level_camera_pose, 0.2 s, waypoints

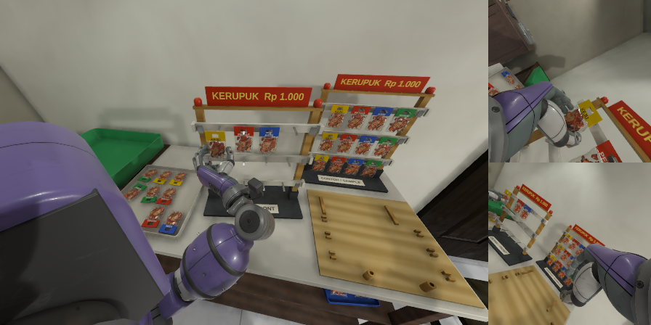R 524 231 135, -11 91 41, -25 -42 87, 30, tips 15 24 124, 21 69 125, 3 69 125, -12 70 121. L -76 253 378, 3 -17 98, 100 0 -3, 47, tips 15 -16 124, 24 -78 125, 6 -78 125, -10 -41 61. Base. Head 42 38. Camera 1274, 0 62 79, 100 0 0
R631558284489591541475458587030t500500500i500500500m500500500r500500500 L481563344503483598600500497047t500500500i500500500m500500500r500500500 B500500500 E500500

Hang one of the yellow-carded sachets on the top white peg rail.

Rt500499500i500501500r499500501 L482563348501483598600501499033t500497500i500501500m500502500r500500501
